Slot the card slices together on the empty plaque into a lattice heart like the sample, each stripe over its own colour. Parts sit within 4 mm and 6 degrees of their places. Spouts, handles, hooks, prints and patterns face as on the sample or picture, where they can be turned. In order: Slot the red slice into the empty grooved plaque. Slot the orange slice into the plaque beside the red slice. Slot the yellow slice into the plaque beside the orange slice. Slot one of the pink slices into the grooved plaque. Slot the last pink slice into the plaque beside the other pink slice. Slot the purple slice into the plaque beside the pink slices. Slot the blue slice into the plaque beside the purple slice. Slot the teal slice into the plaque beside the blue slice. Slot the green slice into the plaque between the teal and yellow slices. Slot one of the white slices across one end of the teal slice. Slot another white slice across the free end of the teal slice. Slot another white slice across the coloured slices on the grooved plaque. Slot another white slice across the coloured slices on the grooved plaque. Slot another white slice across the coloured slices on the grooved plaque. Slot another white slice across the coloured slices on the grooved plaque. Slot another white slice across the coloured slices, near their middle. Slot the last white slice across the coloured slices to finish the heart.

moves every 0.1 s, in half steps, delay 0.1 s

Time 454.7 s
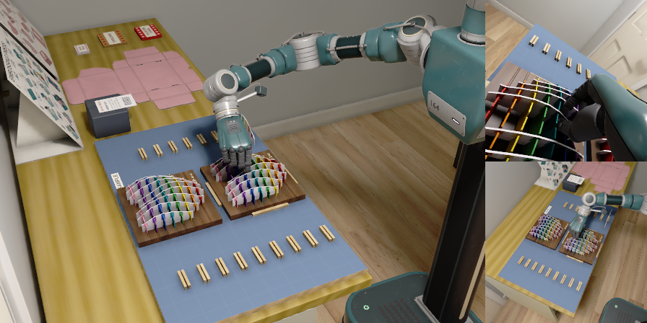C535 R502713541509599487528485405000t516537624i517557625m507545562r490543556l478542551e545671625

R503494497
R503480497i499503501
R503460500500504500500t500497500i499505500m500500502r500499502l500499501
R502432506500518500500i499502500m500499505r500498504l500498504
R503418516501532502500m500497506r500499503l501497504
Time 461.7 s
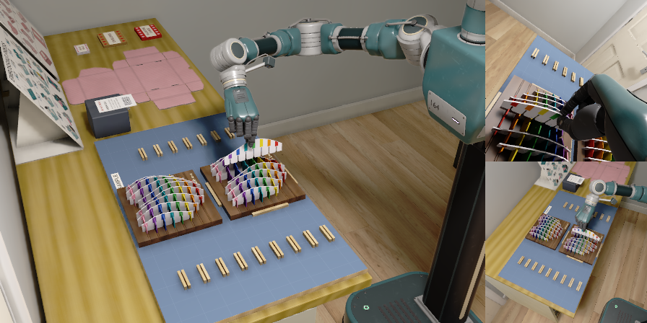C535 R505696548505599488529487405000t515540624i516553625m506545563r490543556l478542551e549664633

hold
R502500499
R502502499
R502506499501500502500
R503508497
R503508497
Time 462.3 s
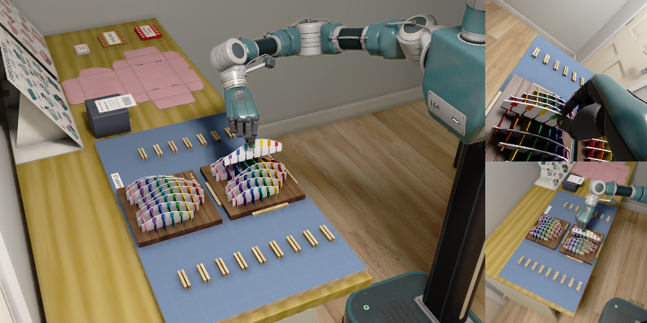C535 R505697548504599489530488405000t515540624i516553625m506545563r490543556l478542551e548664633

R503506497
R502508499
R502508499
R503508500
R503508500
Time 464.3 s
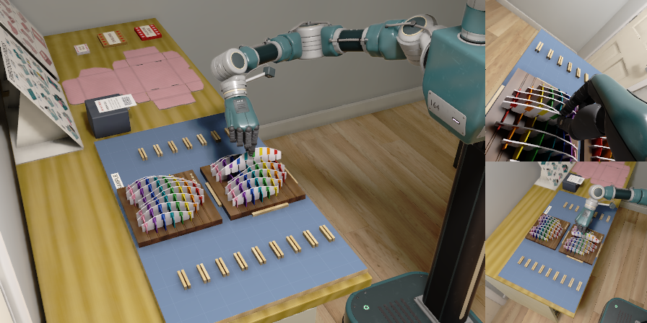C535 R505703548504599489530488405000t515541624i517552625m506545563r490543556l478542551e549666633

R503500497504506502500
R505500496508510504500
R505498496509512505500
R505498496507510505500
R505500496505506503500
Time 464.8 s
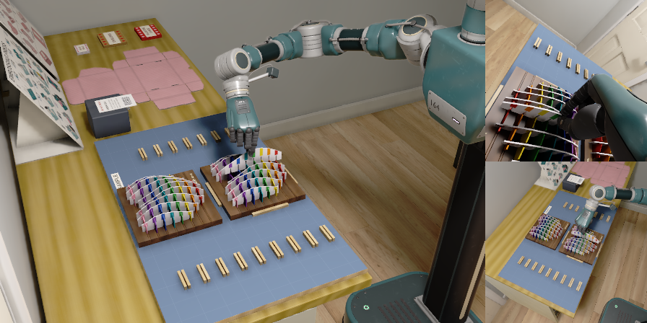C535 R505703548501600493524493403000t515541624i517552625m506545562r490543556l478542551e549666634

R503500497
hold
hold
R502498499497500500500
R500500500495496497500
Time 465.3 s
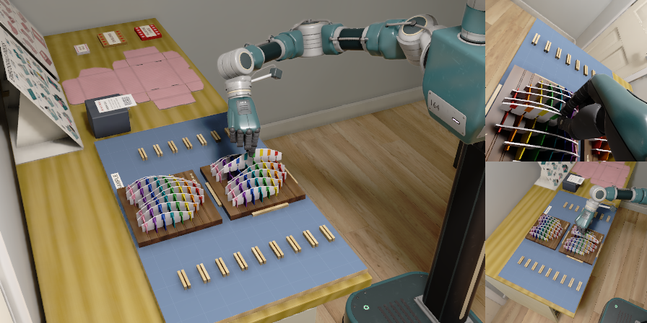C535 R505704548500600495522495403000t515541624i517552625m506545562r490543556l478542551e550665634

R501500502491494492500
R503500500492496493500
R503500500496498498500
hold
hold
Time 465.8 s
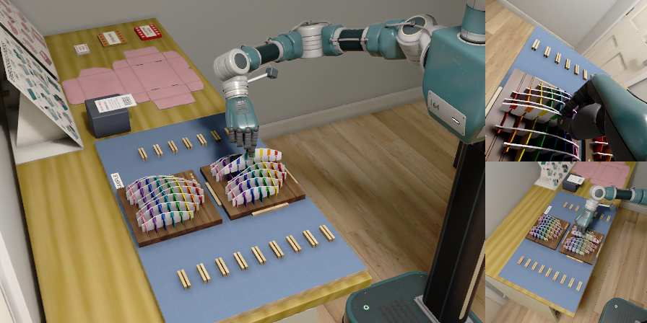C535 R505704548504599490524489404000t515541624i517552625m506545562r490543556l478542551e550666634

hold
R502500499499500498500t504516494
R504500499496500498500
R504502499
R503504500
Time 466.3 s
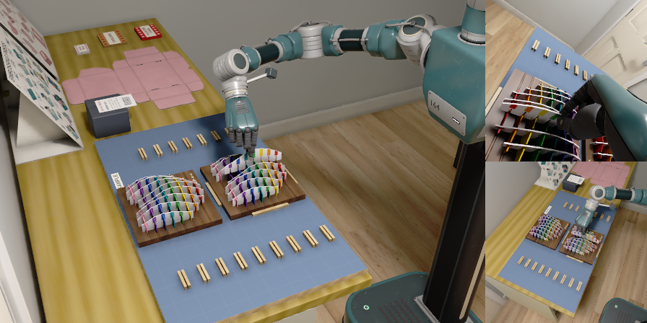C535 R505704548505599489524488404000t515541624i517552625m506545562r490543556l478542551e550667634

R502504499
R500504497
R500504497
hold
R502504499
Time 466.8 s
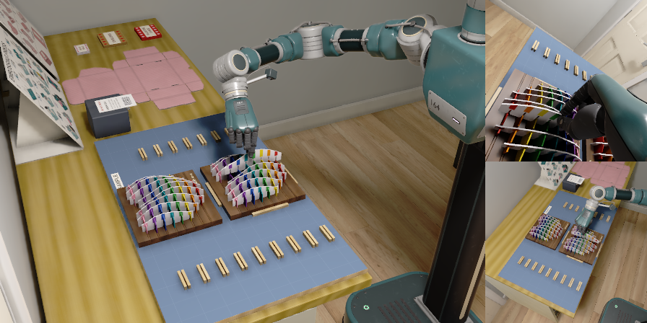C535 R505704548505599488524487404000t515541624i517552625m506545562r490543556l478542551e550667634

R502500499
hold
hold
hold
hold
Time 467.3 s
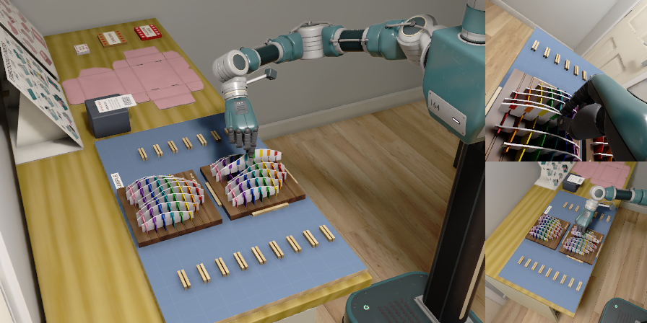C535 R505704548505599488524487404000t515541624i517552625m506545562r490543556l478542551e550667634

hold
R502498499498498501500
R503496500496498501500
R503498500494500499500
R504498502494500499500
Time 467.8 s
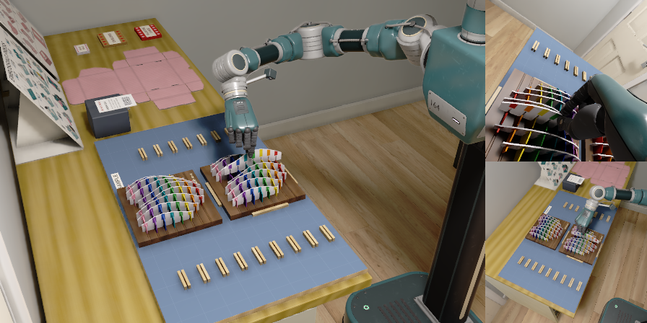C535 R505704548504599487525486404000t515541624i517552625m506545562r490543556l478542551e550667634

hold
hold
hold
hold
R503500500499500498500
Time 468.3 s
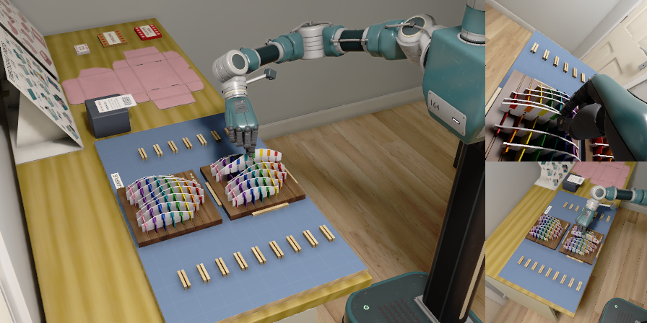C535 R505704548505599484525484405000t515541624i517552625m506545562r490543556l478542551e551667635

R503500500497500500500
R503502500
hold
R502502499
R500502497
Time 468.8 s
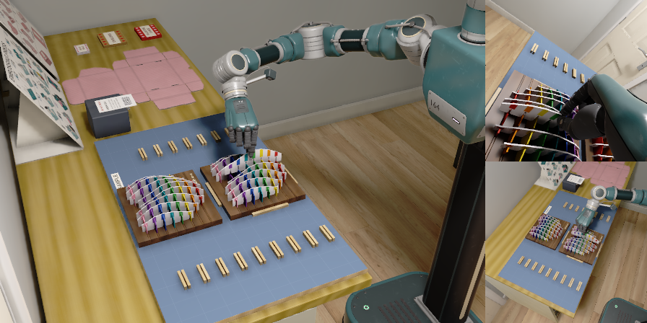C535 R505704548505598483525482405000t515541624i517552625m506545562r490543556l478542551e551667635

hold
R503504497
hold
R504502499
R504502499
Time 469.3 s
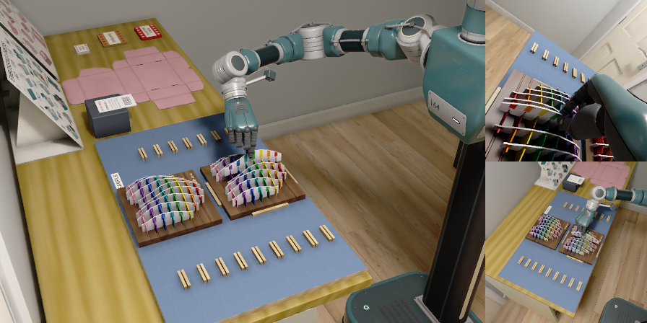C535 R505705548505598483525482405000t515541624i517552625m506545562r490543556l478542551e551668635

R504504499
R503504500
R502498499
R503498500
hold
